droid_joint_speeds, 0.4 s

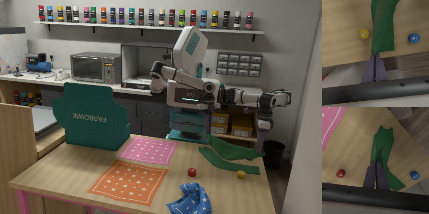R joints 127 -9 -99 97 -64 69 -114, 307 141 150, 14 9 -99, -58 82 0, 4. L joints 119 69 -107 96 -79 99 -63, 441 406 152, 1 1 -100, -100 0 -1, 3. Torso joints 317. Base. Camera 1704 224 747, -92 -24 -32, -27 96 4

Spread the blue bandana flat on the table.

[0.05, -0.03, 0.05, 0.12, 0.01, -0.03, 0.15, 0.95, 0.03, 0.15, 0.03, 0.21, -0.01, 0.05, 0.08, 0.99, -0.001, 0.000, 0.000, 0.000]
